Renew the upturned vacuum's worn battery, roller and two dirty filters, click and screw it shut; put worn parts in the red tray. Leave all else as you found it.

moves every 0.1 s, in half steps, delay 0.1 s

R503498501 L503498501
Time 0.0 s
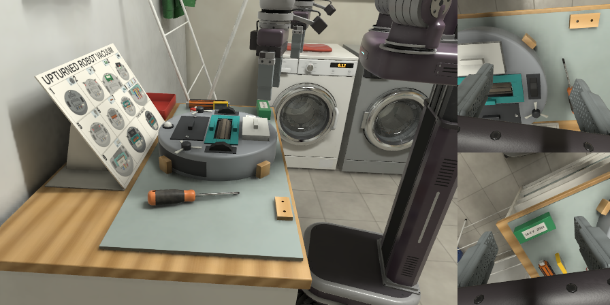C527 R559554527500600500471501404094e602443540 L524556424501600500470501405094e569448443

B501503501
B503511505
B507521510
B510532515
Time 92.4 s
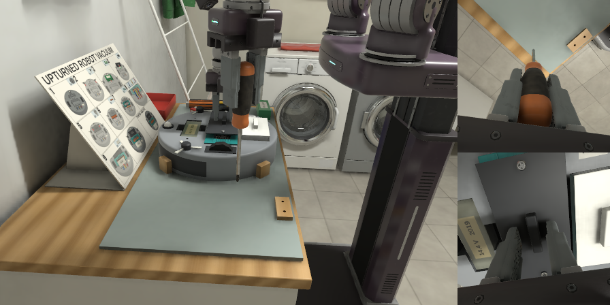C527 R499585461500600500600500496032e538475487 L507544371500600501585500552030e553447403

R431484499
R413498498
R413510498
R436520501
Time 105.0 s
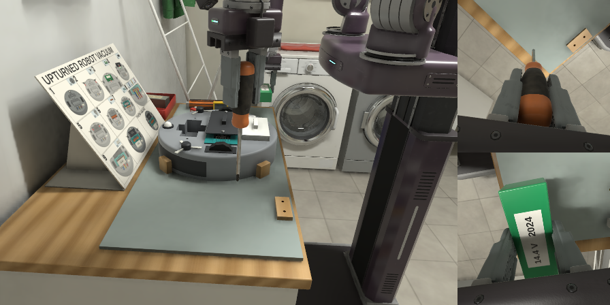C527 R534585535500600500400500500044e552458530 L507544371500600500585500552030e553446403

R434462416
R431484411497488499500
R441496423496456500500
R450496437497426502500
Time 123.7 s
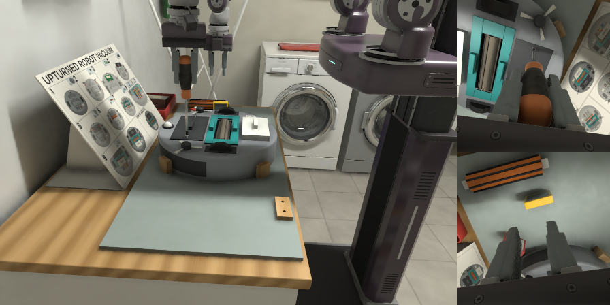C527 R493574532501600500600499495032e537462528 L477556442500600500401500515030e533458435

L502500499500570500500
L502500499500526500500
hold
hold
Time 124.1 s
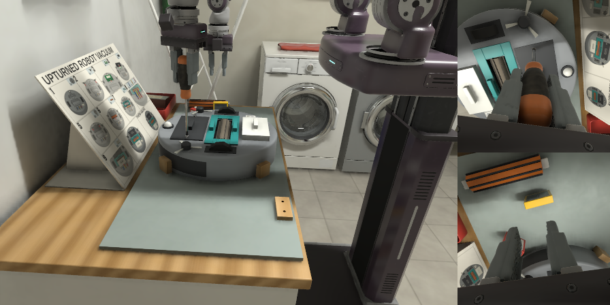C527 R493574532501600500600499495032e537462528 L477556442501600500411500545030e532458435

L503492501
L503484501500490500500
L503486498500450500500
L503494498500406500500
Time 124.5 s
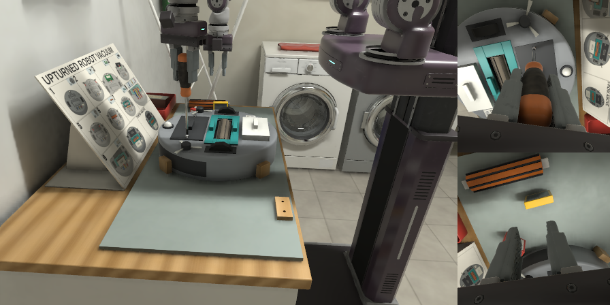C527 R493574532501600500600499495032e537462528 L477555442501600500405500531030e533457435

L504498500500386500500
L503496501500384500500
L503496501500384500500
L503498501500382500500
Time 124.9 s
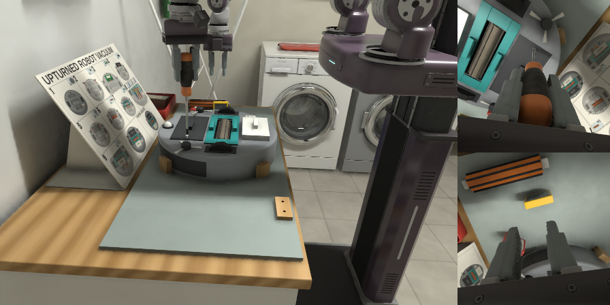C527 R493574532501600500600499495032e537462528 L477554442500600500414500448030e533457435

L504498502502382499500
L504498502502382499500
L503498501500382500500
L501498502500382500500
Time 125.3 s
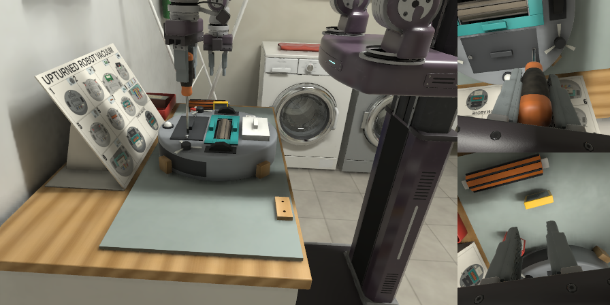C527 R493574532501600500600499495032e537462528 L477554442501600500485500401030e533457435

L501498502500382500500
L501498502500382500500
L503498501501384502500
L503498501501382502500
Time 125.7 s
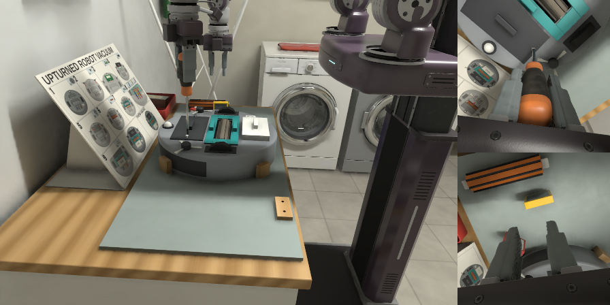C527 R493574532501600500600499495032e537462528 L477555442501600500566499425030e533457435

L500496500500380500500
L500496500500382500500
L500498500501382502500
L502498499501382502500
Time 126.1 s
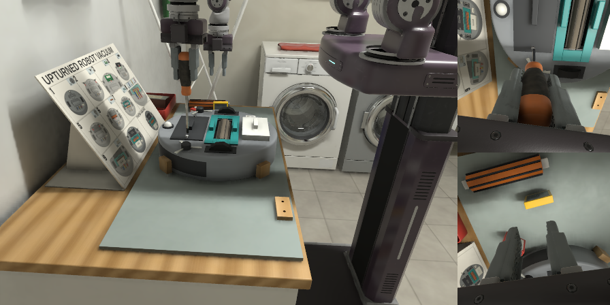C527 R493574532501600500600499495032e537462528 L477554443500600500600500503030e533457435

L502498499500382500500
L502498499500382500500
L501498497500382500500
L501500497500390500500
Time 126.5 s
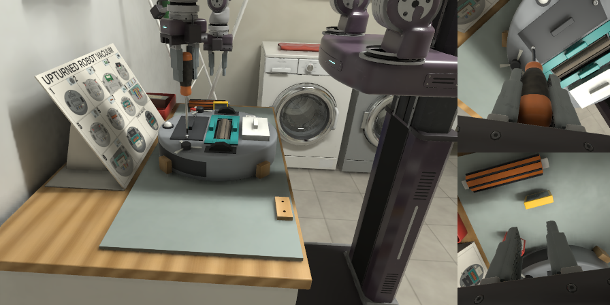C527 R493574532501600500600499495032e537462528 L477554442501600500561500579030e533457435

L502506499500430500500
L503514501500482500500
L503510501500544500500
L503504501500592500500
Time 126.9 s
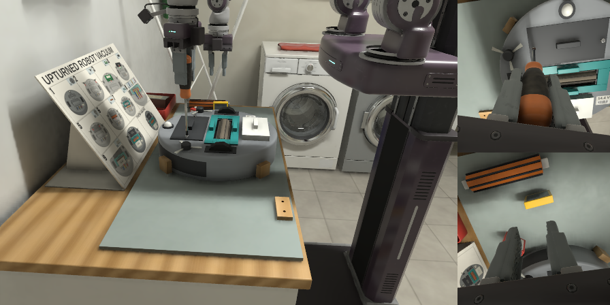C527 R493574532501600500600499495032e537462528 L476556442501600500547500588030e532458435

L503502501500616500500
L506502501500620500500
L504502500500620500500
L504502500500620500500
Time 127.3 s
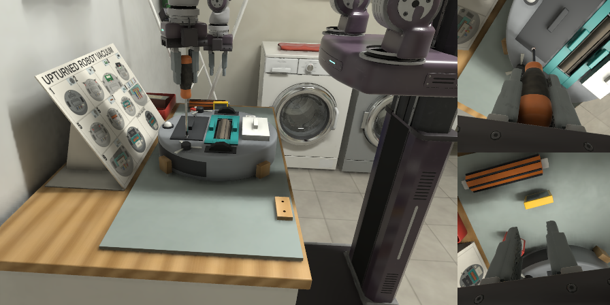C527 R493574532501600500600499495032e537462528 L477556442500600499597500523030e532458435

L504502500500620500500
L504502500500620500500
L504502500499620498500
L504502500499620498500
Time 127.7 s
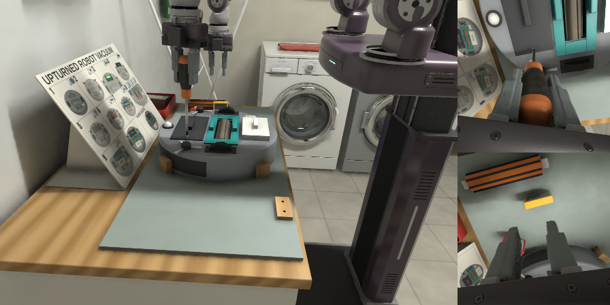C527 R493574532501600500600499495032e537462528 L477556442500600499580500440030e533458435

L503502498499620498500
L503502498501620497500
L503502498499622498500
L503502498500620500500
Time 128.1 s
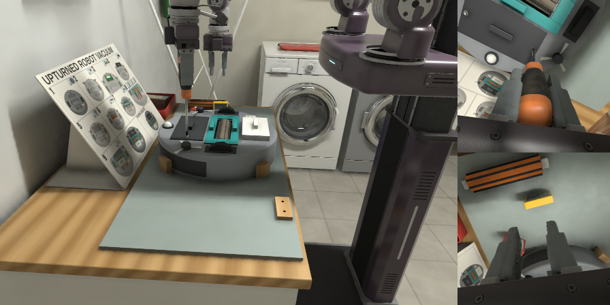C527 R493574532501600500600499495032e537462528 L477556442500600500504500400030e533458435

L503502498500620500500
L503502498499620498500
L503502498499620498500
L503502498499620498500
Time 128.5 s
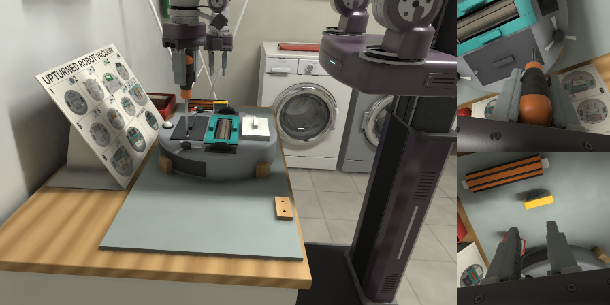C527 R493574532501600500600499495032e537462528 L477556442500600500426500433030e533458435

L503502498498620501500
L502502499498620501500
L502502499500620500500
L502502499499612498500
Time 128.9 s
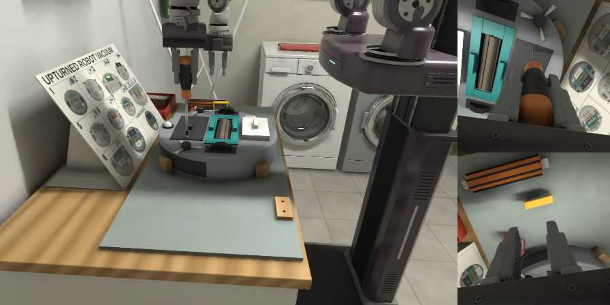C527 R493574532501600500600499495032e537462528 L477556442500600500401500515030e532458435

L502502499500572500500
hold
hold
L502502499500502500500
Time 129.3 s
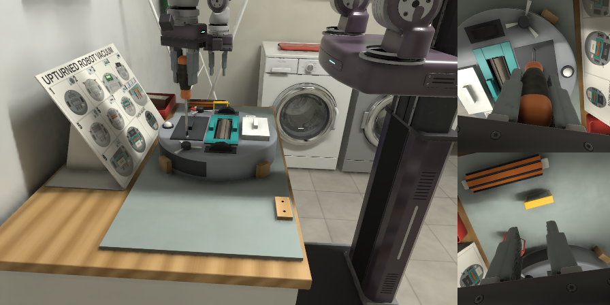C527 R493574532501600500600499495032e537462528 L477556442500600500410500544030e532458435

hold
hold
L503494498
L503486498498492501500
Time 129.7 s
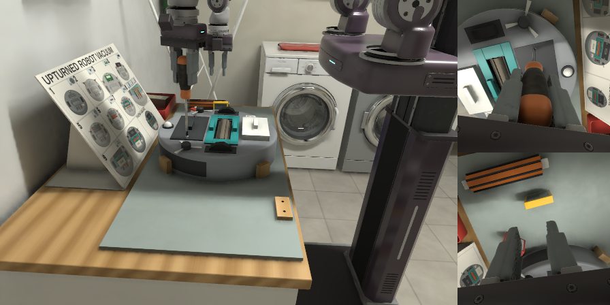C527 R493574532501600500600499495032e537462528 L477556442500600500411500545030e532458435

L503486498500452500500
L503492501500408500500
L503496501500386500500
L503496501500382500500
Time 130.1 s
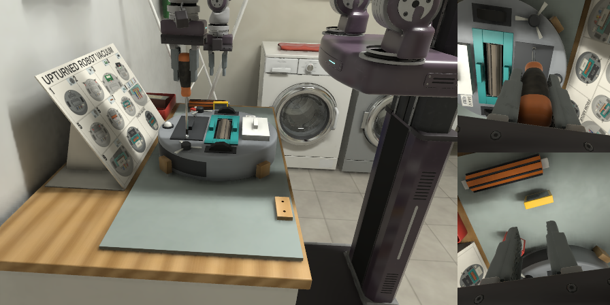C527 R493574532501600500600499495032e537462528 L477555442500600500401500490030e533457435

L504498500500382500500
L506498501502382499500
L504498502502382499500
L503498501500382500500
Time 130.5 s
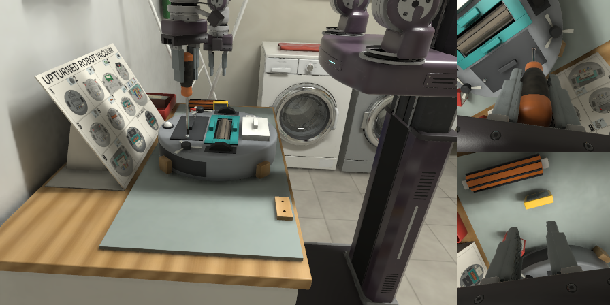C527 R493574532501600500600499495032e537462528 L477555442501600500445500417030e533457435

L503498501500382500500
L503498501500382500500
L501498502500382500500
L501498502501382502500
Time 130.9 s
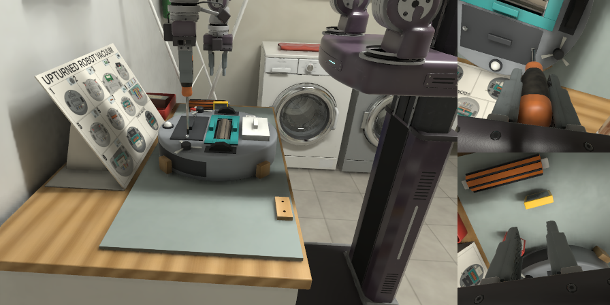C527 R493574532501600500600499495032e537462528 L477555442501600500529499404030e533457435

L501498502501382502500
L503496501500382500500
L500496500500382500500
L500498500501382502500
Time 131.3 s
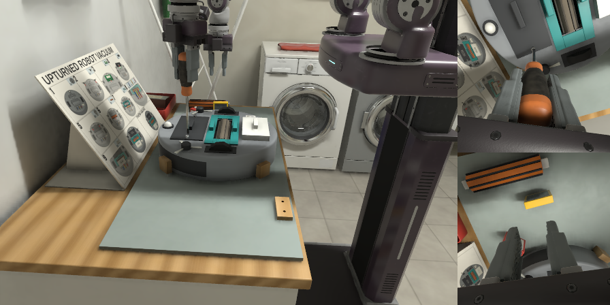C527 R493574532501600500600499495032e537462528 L477554442501600500592499461030e533457435

L500498500501382502500
L502498499500380500500
L502498499500382500500
L502498499500382500500
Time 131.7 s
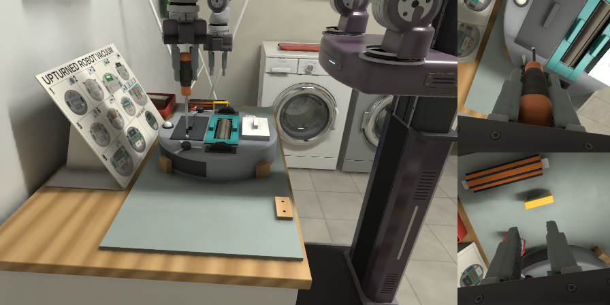C527 R493574532501600500600499495032e537462528 L477555442501600500589500545030e533457435

L502498499501382502500
L501500497501390502500
L502506499500430500500
L502514499500482500500
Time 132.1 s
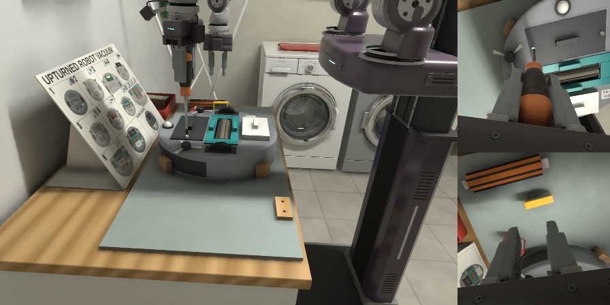C527 R493574532501600500600499495032e537462528 L477555442500600500536500593030e533457435

L503510501500544500500
L503504501500592500500
L504502502500614500500
L504502500500620500500
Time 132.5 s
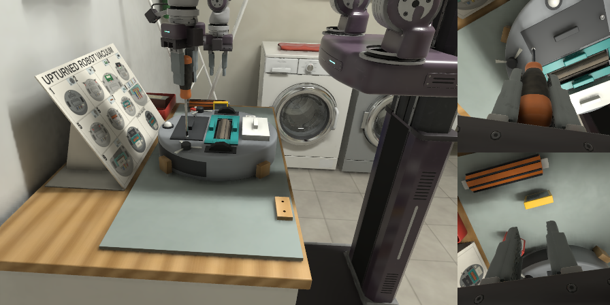C527 R493574532501600500600499495032e537462528 L477556442500600500578500562030e532458435

L504502500500620500500
L504502500500620500500
L504502500500620500500
L504502500500622500500
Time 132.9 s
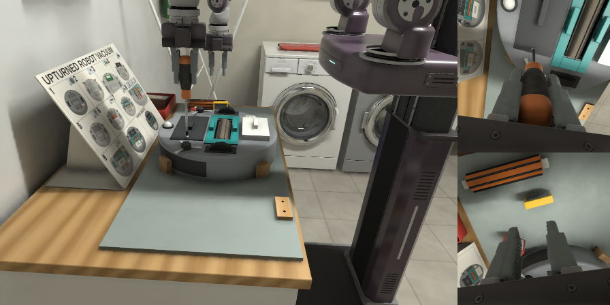C527 R493574532501600500600499495032e537462528 L477556442500600500598500479030e533458435

L504502500500620500500
L504502500500620500500
L504502500500620500500
L504502500499620498500
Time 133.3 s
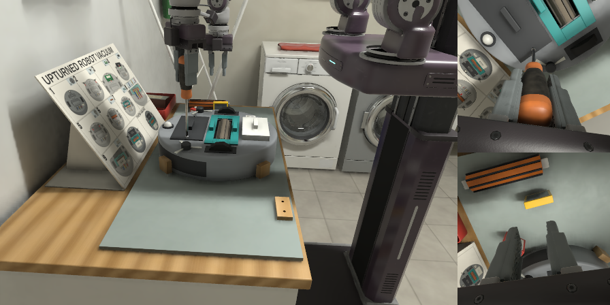C527 R493574532501600500600499495032e537462528 L477556442500600500546500411030e533458435

L503502498499620498500
L503502498499620498500
L503502498500620500500
L503502498500620500500
